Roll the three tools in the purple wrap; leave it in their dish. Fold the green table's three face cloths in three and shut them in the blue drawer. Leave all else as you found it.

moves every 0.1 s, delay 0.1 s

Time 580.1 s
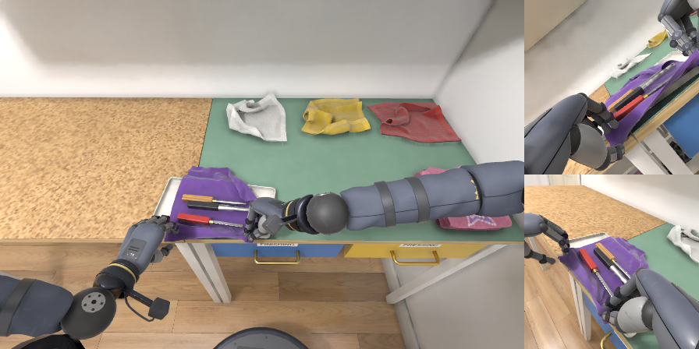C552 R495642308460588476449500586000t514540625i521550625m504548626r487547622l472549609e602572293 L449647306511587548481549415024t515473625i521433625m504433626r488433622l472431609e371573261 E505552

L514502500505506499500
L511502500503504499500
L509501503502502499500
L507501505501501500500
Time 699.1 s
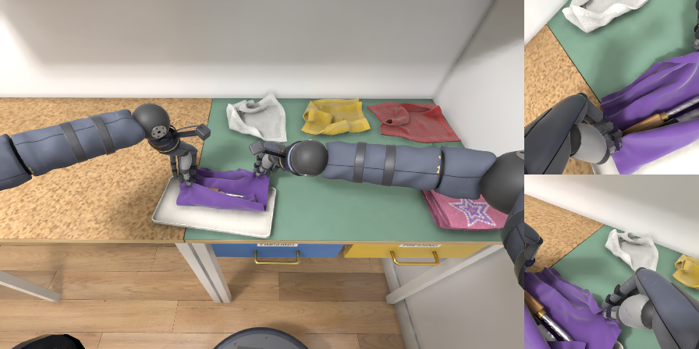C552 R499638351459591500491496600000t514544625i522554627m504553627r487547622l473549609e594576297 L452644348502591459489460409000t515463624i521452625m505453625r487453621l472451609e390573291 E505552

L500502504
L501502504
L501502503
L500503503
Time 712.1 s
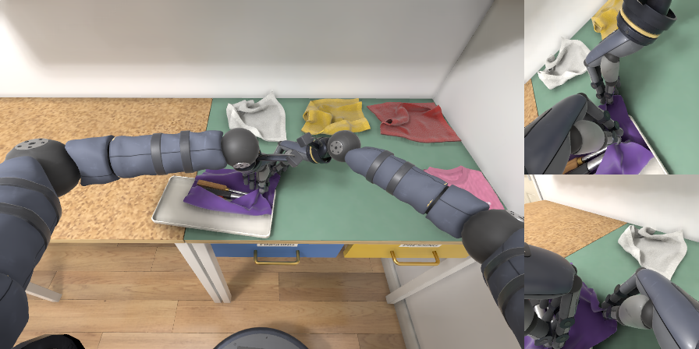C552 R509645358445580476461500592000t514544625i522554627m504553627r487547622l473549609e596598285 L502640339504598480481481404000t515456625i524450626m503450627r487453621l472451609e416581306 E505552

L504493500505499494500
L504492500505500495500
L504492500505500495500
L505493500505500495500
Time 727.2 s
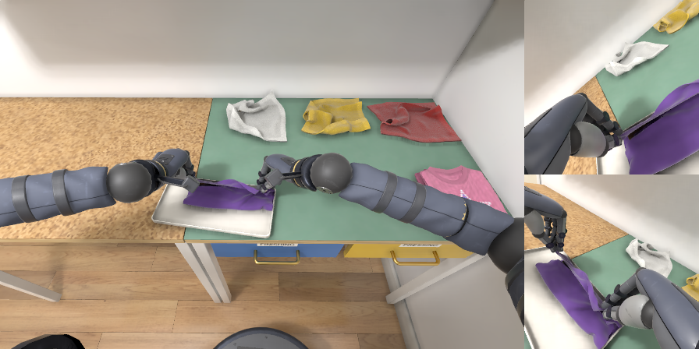C552 R503634335465593497465489593000t514544625i522554627m504553627r487547622l473549609e603597281 L454636343507598521487521403000t516459625i523448626m503453626r488453621l472451609e377574274 E505552

R498509489503501497500 L498508491503500500500
R499506493 L498505494
R500502497500500499500
hold
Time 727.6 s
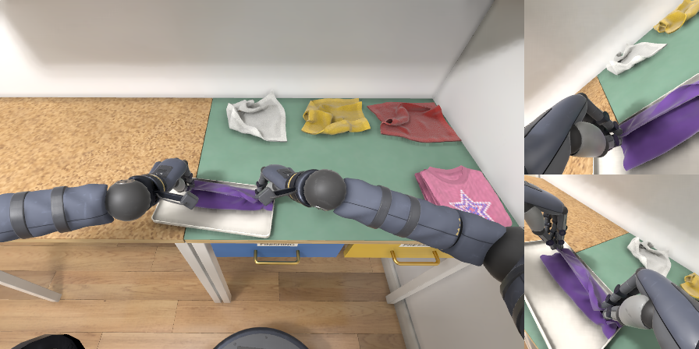C552 R502638331468595501466487593000t514544625i522554627m504553627r487547622l473549609e602600279 L453639340507597525488526404000t516459625i523448626m503453626r488453621l472451609e376576271 E505552

hold
R500502498501500499500 L499502499501500501500
R499504495 L499503497502500502500
R499505493501500499500 L498504495
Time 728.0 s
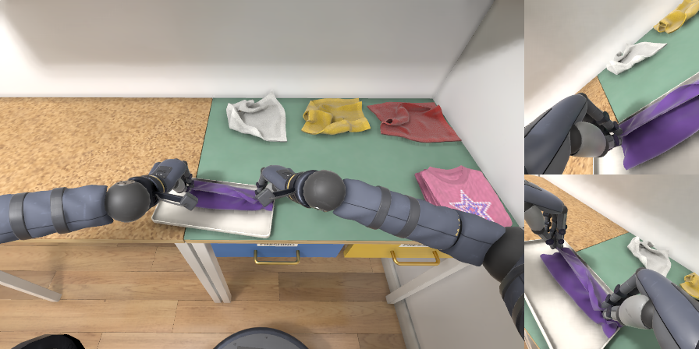C553 R502638330469595501466487593000t514544625i522554627m504553627r487547622l473549609e602601279 L453639339506596526487526404000t516459625i523448626m503453626r488453621l472451609e376576270 E505552

R499505494 L498504495501500501500
R498505494501500499500 L498505496501500501500
R498505494 L497504496501500502500
R497505493500500499500 L497504495501499502500
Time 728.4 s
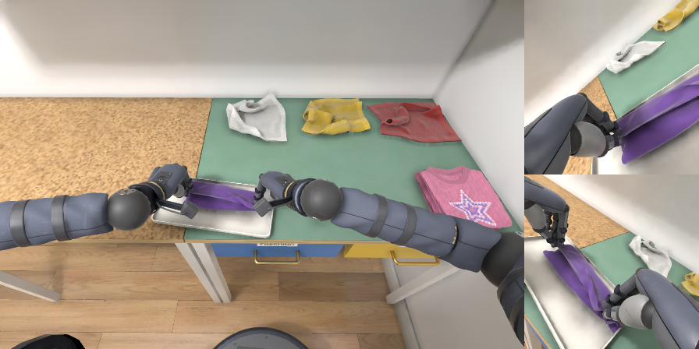C552 R501641327470595503466486593000t514544625i522554627m504553627r487547622l473549609e601603277 L452641337504596528487528405000t516459625i523448626m503453626r488453621l472451609e376577269 E505552

R497505494 L497504495501499502500
R498505494500500499500 L497504495501500502500
R498505494 L496503495500500502500
R497505494 L495503494500500502500
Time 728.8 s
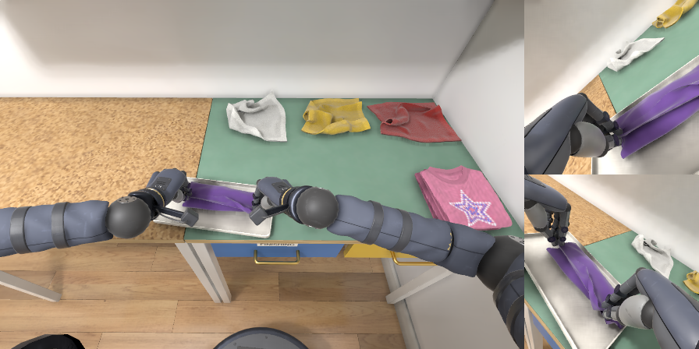C552 R500643325471596503466486593000t514544625i522554627m504553627r487547622l473549609e600604277 L451643335502596529486529405000t516459625i523448626m503453626r488453621l472451609e375578268 E505552

R497504494 L495503494500500502500
R498502496
L498501499
R500500500500500500500
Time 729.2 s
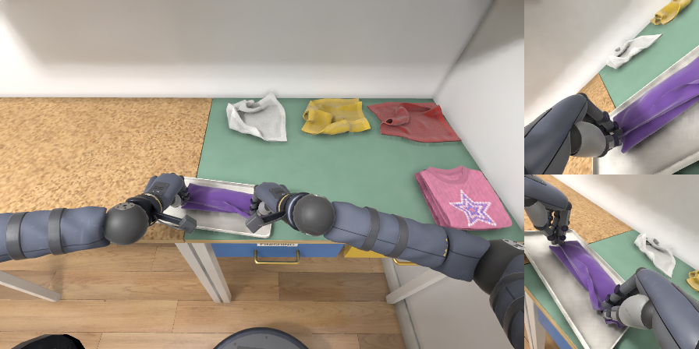C552 R498644323471596503466486593000t514544625i522554627m504553627r487547622l473549609e599606276 L450644333500596529486529405000t516459625i523448626m503453626r488453621l472451609e375578267 E505552

hold
Rt504524491
Rt503516494i499489496m500497497r500505500l499504501 Lt501485494i498508497m501501498r499495501l499496500
Rt502499498i499503499m500505498r499514502l499508501 Lt500500497i498496499m500491499r500489501l499490500
Rt501488499i499511500m500511499r500515500l499514500 Lt499510499i499488500m500487500r500486501l500484500
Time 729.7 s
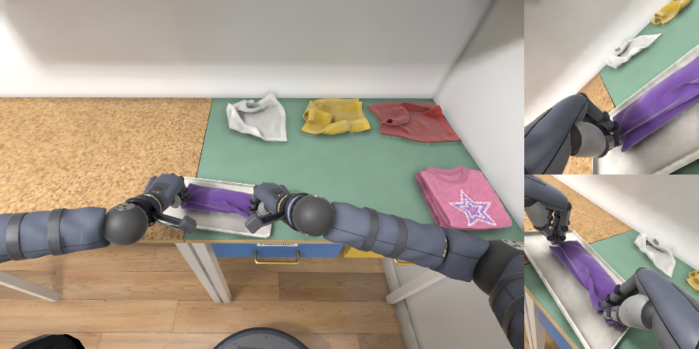C552 R498644323471596504466486593000t514544625i522555627m504554626r487550622l472552610e599606276 L450644333500596529486529405000t516459625i523447626m504451626r487450622l472449609e375578267 E505552

Rt501484499i499509498m500510499l500511500 Lt499513500i499489499m500487500r501491499l500488500
Rt500486500m500507500r501506499l500506499 Li499491499m500490500r500492499l500493500
Rt500494500i500502499m500502500l501505500 Li500497500m500495500l501497500
Rr500502500 Lt500501500i500499500
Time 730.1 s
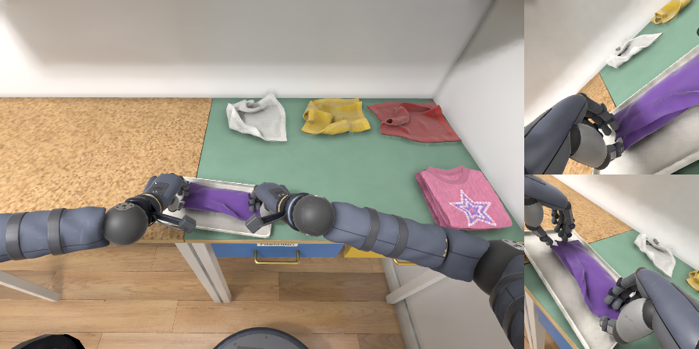C552 R498644323471596503466486593020t515529624i521565625m504565625r488564622l472564609e599606276 L449644333500596529486529405020t515471624i521435625m504436625r488436621l472434609e375577267 E505552

hold
R500500500
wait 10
R500497499 L500497499
R501494498 L499494498
R501492498 L499492498
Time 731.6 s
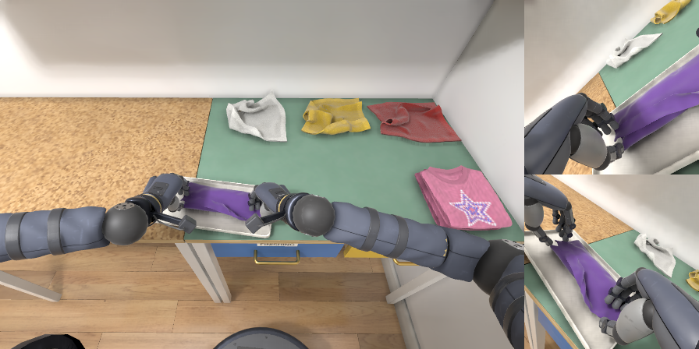C552 R498644323471596503466486593021t515529624i521565625m504565625r487565622l473567610e599606276 L449644333500596529486528405020t515471624i521436625m504435625r487435621l473434609e375577267 E505552

R502491497500501500500 L498491498
R502489497499502499500 L497490498498500500500e497490499
R503488496498503499500 L495489497496500500500
R505487495497504499500 L493487496495500500500
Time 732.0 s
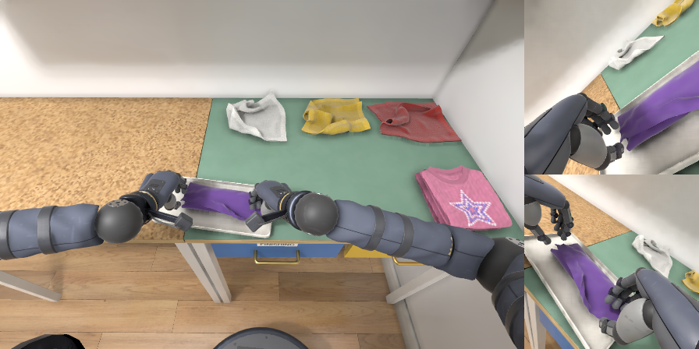C552 R499639321472596503468487594021t515529624i521565625m504565625r487565622l473567610e600604277 L448639332500596527486527405020t515471624i521435625m504435625r487435621l473434609e373573266 E505552

R507487494497504499500 L491486495495500500500
R508485493497503499500 L489485495496500500500
R508485493497503499500 L489486495496500500500
R505490496 L493491497
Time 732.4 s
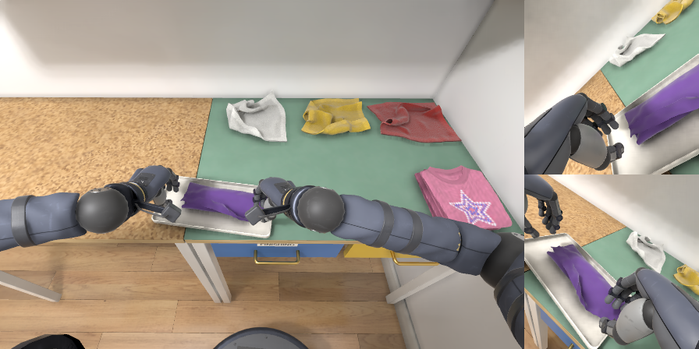C552 R502633318473596500473492596021t515529624i521565625m504565625r487565622l473567610e601602278 L444633329500598520486520403020t515471624i521435625m504435625r487435621l473434609e370567261 E505552

R502497498 L498497499499500500500
L500500500
hold
R498500501500501499500t500495500i500505500m500505500r500505500l500505500 L499500500
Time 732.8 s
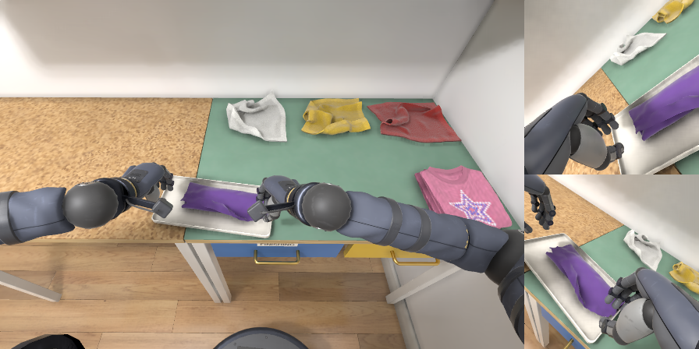C552 R503632318474596500474493596021t515529624i521565625m504565625r487565622l473567610e601602278 L443632329500598519486519403020t515471624i521435625m504435625r487435621l473434609e369567260 E505552

R490502505501502494500t500494500i500506500m500506500r500506500l500506500 L491499499499500498500
R482504509503504488500 L482498498499500495500
R478505510503505485500 L478498498499500494500
R477505509503505484500e455492527 L478498498498500494500
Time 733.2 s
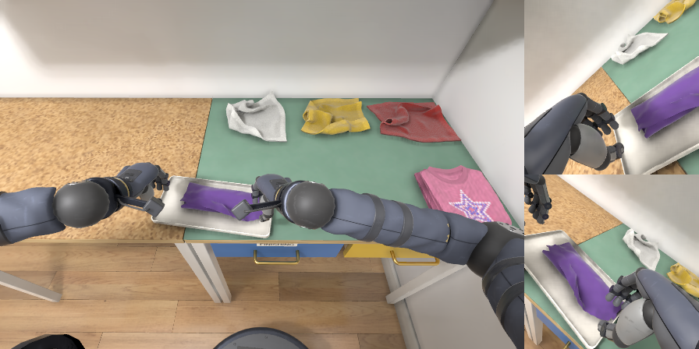C552 R500633320482598502477494597031t515524624i521570625m504570625r487570622l473572610e593602283 L439631328503598518486518403020t515471624i521435625m504435625r487435621l473434609e367564256 E505552

R479506508504505484500e456484528 L481498498499500494500
R480506507504504486500e458480525 L482499497499500494500
R480506506502503491500e466482519 L480500496498501494500
R479507505501501496500e474485513 L479500496497501493500
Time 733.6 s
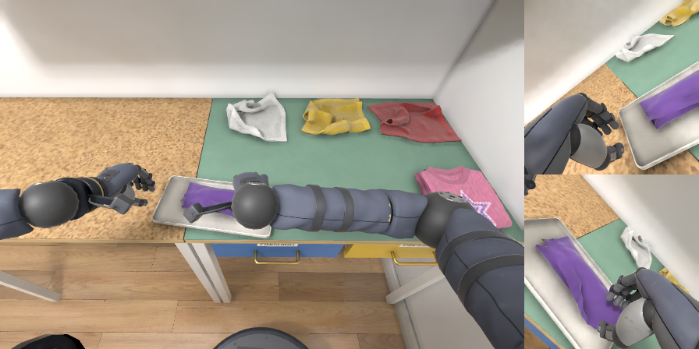C552 R490636324507599508482493598032t515523624i521571625m504570625r487571622l473573610e571595296 L430631327513598516488517402020t515471624i521435625m504435625r487435621l473434609e365557244 E505552

R481508503e480487510 L481501496497500493500
R484508503e484487508 L485500496497500494500
R491509502e490491505 L491499497498501496500
R496510500e495494503 L496499499
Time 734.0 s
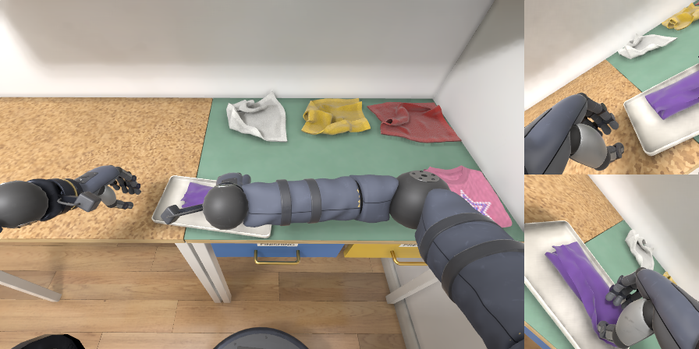C552 R483639326510599509483493598032t515523624i521571625m504570625r487571622l473573610e564590300 L423631325523597511489514402020t515471624i521435625m504435625r487435621l473434609e365553238 E505552

R500510499e498496502 L500500500500500499500
R500508499e499496502
R500506497e498495502 L500500500
R499503495e497495502
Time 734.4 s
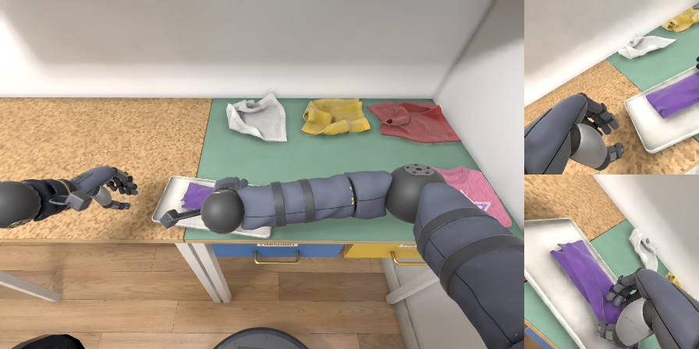C552 R482643325509599509483493598032t515523624i521571625m504570625r487571622l473573610e563587301 L422631325524596511489514402020t515471624i521435625m504435625r487435621l473434609e364552238 E505552

R498502493e496498501
R497501492
R497501492
R496501493
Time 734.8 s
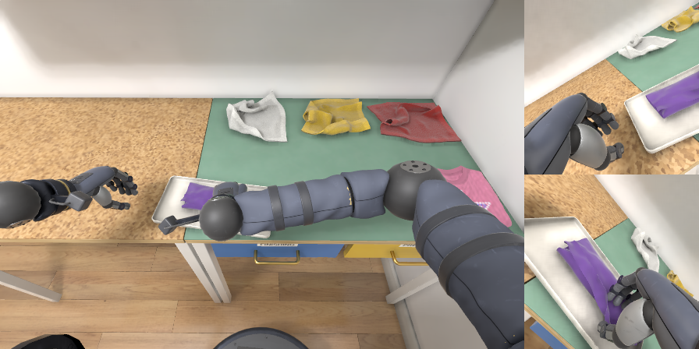C552 R481644322509599509483493598032t515523624i521571625m504570625r487571622l473573610e561587301 L422631325524596511489514402020t515471624i521435625m504435625r487435621l473434609e364553238 E505552

R495500495
R494500495
R494500495e494505498
R494500496e494509496
